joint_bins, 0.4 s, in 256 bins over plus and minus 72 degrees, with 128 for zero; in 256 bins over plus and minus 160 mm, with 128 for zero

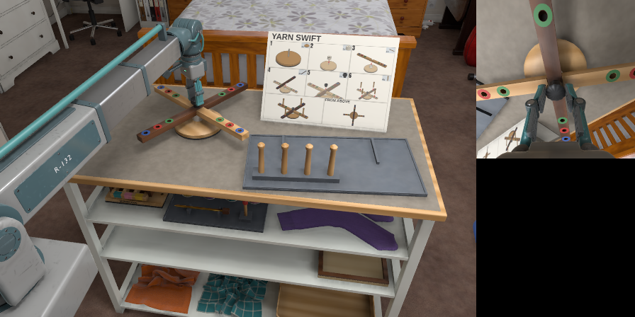R joints 12 93 161 161 0 -92 30, 817 -157 112, 0 0 -100, 67 74 0, 34. Torso joints 633. Base. Camera -293 -534 778, 76 17 -62, 18 -98 -4

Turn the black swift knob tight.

128 128 128 128 128 128 213 4 128 128 128 128
